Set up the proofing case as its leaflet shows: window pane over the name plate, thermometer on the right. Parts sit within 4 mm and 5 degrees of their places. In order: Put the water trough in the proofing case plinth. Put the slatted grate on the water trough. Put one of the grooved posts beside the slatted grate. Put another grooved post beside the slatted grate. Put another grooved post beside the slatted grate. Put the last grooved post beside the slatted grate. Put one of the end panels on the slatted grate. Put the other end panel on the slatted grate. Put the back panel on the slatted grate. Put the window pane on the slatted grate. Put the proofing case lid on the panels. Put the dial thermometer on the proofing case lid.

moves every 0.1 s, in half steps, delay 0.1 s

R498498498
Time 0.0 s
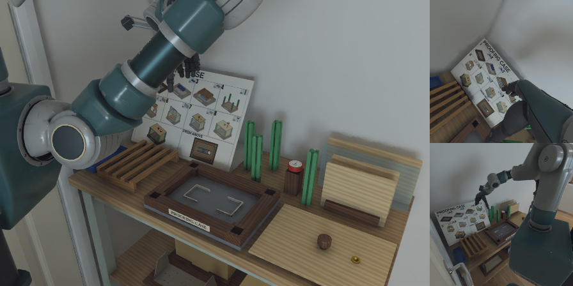C529 R473587496501600500524500597096t515488623i521606624m504606625r487607622l472604602e503518399

hold
Ri501500500r500489501l500498501
R496500498i502500500m501500500r500458494l502476507
Ri502500500m502500500r502437467l506446496
Rm502500500r503450448l507439468
Rl505462455
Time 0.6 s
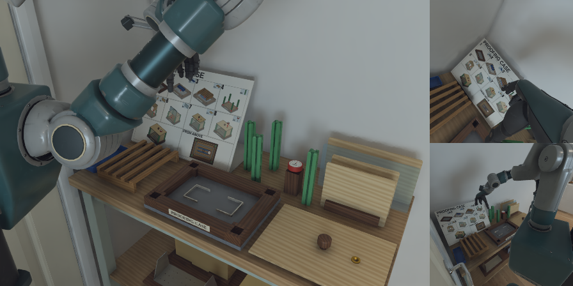C529 R473588496500600500524500597096t515488623i523605624m505606625r488562613l474576609e503518399

Rl501489465
Rl500500486
Rr500501495l501500495
R500498498l501501497
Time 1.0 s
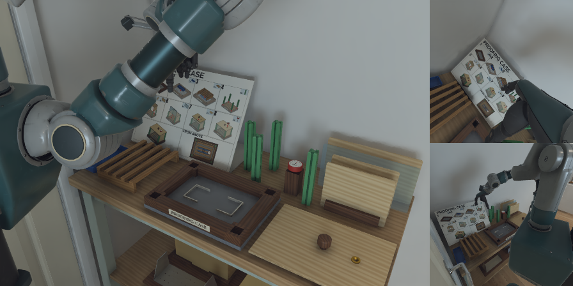C529 R473588496500600500524500597096t515488623i523606624m506606625r490539571l478538563e503518399

R506496498r500500498l501500498
R514494495502502500500r500500499l500501499
R525492490504504500500
R537488487506506498500e513514467
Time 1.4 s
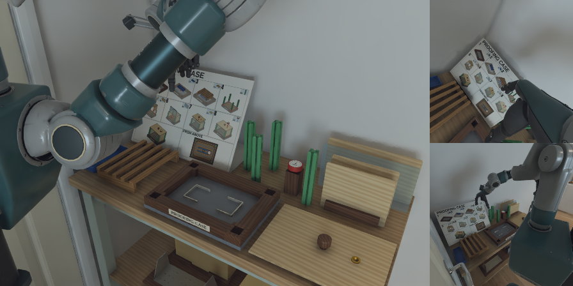C529 R475587495500600501524499597096t515488623i523606624m506606625r490540567l479538560e504519398

R547486482506506498500e515516461
R553488480506506500500e518524454
R558490475506506500500e524534450
R564492473506506500500e526542446
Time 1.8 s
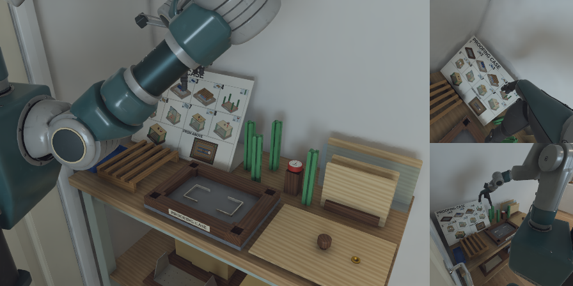C529 R485585492501600505528495596096t515488623i523606624m506606625r490540566l479539560e507522390

R564498471508506501500e528550444
R562506469508504503500e530560446
R556512470506502504500e530568449
R548520472506500504500e529576456
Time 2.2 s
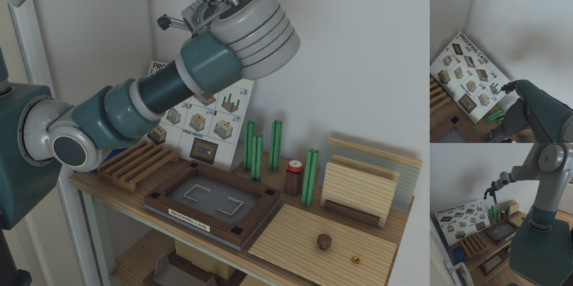C529 R499584487499599510532490594096t515488623i523606624m506606625r490540566l479539560e513532378

R538530479504496504500e529582464
R525538486504492506500e530590476
R512544497504488506500e529596488
R494546506504484504500e526596504
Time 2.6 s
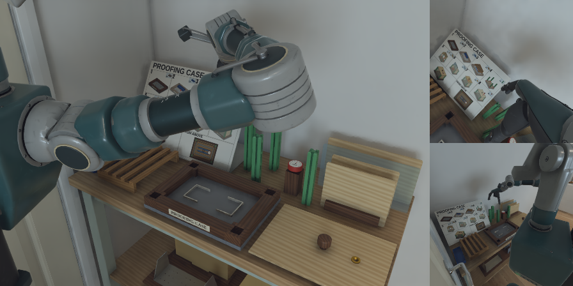C529 R509590482495599514530488594096t515488623i523606624m506606625r490540566l479539560e519549370

R479546518504480504500e523592516
R462544529506474502500e522590530
R449542538506470500500
R435534545506466496500
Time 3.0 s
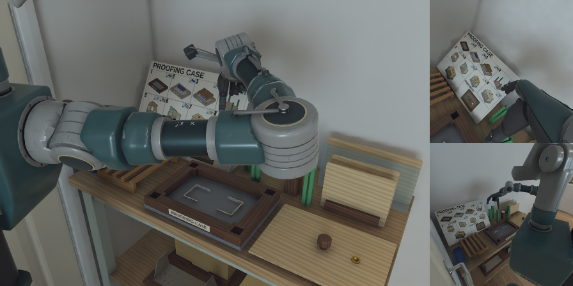C529 R506601485490598517517485597096t515488623i523606624m506606625r490540566l479539560e524570374

R424528548505464492500e511560569
R416518551505462490500e506544578
R410510551507462485500e502526582
R407506547507460483500e498520582
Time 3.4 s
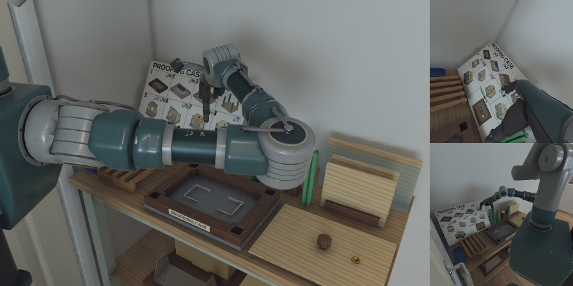C529 R491607496490598518490481598096t515488623i523606624m506606625r490540566l479539560e526583389

R407500543508460479500e494510583
R409496539508462477500e490500583
R414494533508464475500e488488577
R420492526508466475500e486480571
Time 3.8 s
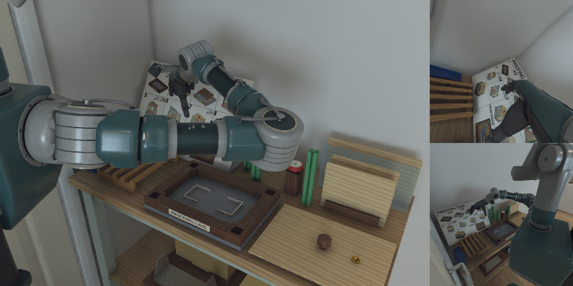C529 R473608506499598521460481590096t515488623i523606624m506606625r490540566l479539560e525586408

R427490522508468475500e485474563
R435490517508470475500e484476555
R445490514506474477500e484474549
R453492510506478479500e485474541
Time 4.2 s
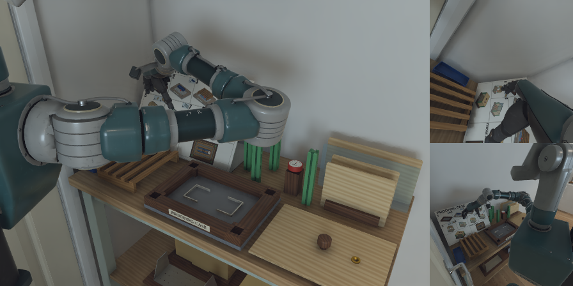C529 R458606512511596527437486576096t515488623i523606624m506606625r490540566l479539560e522581422

R462494507507484481500e487478533
R470494506505486486500
R476494504503490490500
R484496501501494492500e495486510
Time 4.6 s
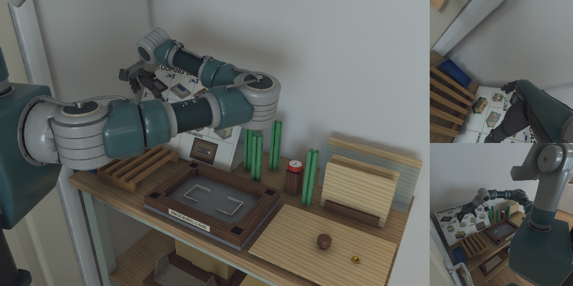C529 R450604514520592533426493567096t515488623i523606624m506606625r490540566l479539560e519576430

hold
hold
hold
hold
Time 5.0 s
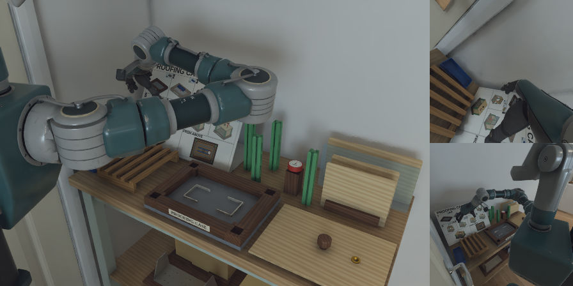C529 R449604515523591534424495564096t515488623i523606624m506606625r490540566l479539560e518574432

hold
R496500498
R494498498
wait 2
R498500498
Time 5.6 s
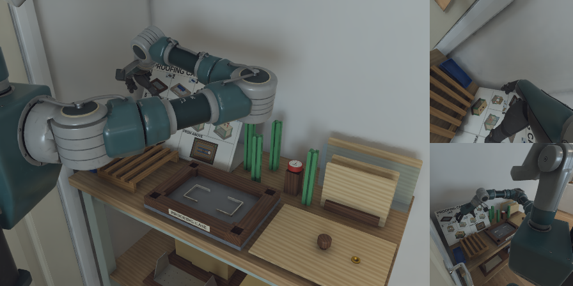C529 R448604515523591534424495565096t515488623i523606624m506606625r490540566l479539560e518574432

hold
B498498500
B492492501
B483482503
B473472504
B465464505
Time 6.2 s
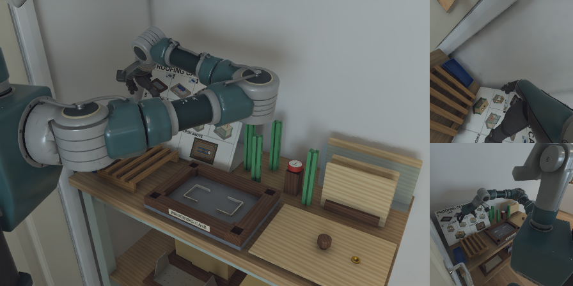C529 R450604512523591534423495564096t515488623i523606624m506606625r490540566l479539560e520574429

B460459505
B457455506
B455453506
B455453507
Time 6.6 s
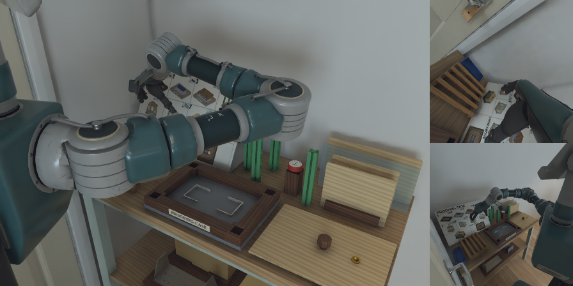C529 R461604492522591534423495563096t515488623i523606624m506606625r490540566l479539560e532574411

B457456506
B461460506
B467466505
B475474504
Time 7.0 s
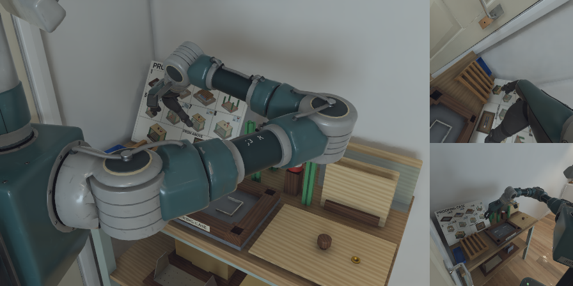C529 R473604471521591535421495562096t515488623i523606624m506606625r490540566l479539560e545574391

B483483502
B492492501
hold
hold
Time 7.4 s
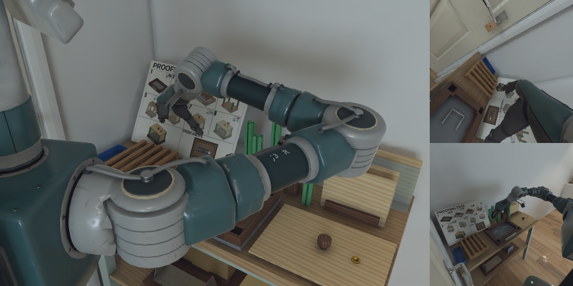C529 R479604461521591535421495561096t515488623i523606624m506606625r490540566l479539560e551574383

hold
hold
hold
hold
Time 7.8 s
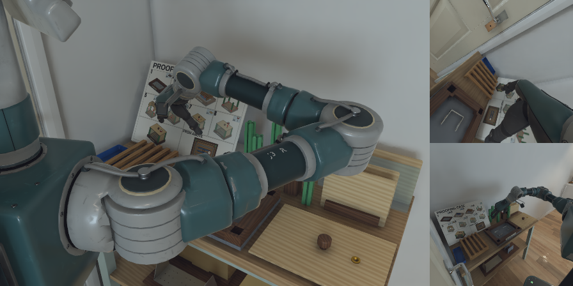C529 R478604462521591535421495561096t515488623i523606624m506606625r490540566l479539560e551574383

hold
hold
R498502498
R498514498e500514496
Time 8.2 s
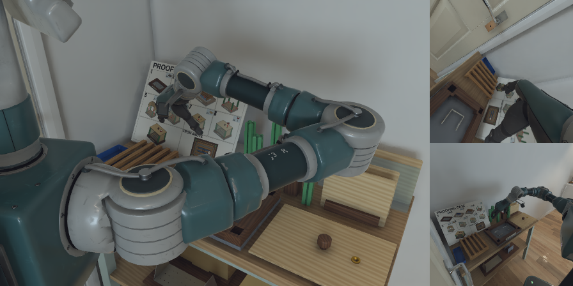C529 R478604462521591535421495561096t515488623i523606624m506606625r490540566l479539560e551574383

R498530498e502534498
R498544498e500542496
R498546498e500544496
R498544498e500546498
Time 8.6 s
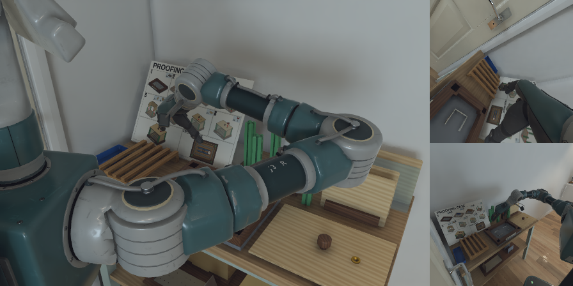C529 R478612462521591535421495561096t515488623i523606624m506606625r490540566l479539560e551580383

R496530498e500540500
hold
hold
hold
